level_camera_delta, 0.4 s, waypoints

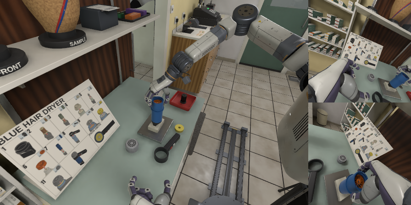R 34 501 600, 0 100 0, -97 0 -24, 65, tips 15 7 124, 24 87 125, 6 87 126, -10 40 66, -21 39 60. L 3 456 200, 9 50 86, 99 0 -10, 52, tips 15 -1 124, 15 -92 125, 6 -43 75, -10 -40 66, -22 -39 59. Base. Camera 688, 2 64 77, 100 -3 0

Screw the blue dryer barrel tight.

R500500501499439501499t500500500i500500500m500500500r500500500l500500500 L500500500500500500501t500500500m499500499r500499499l500500500 B500500500
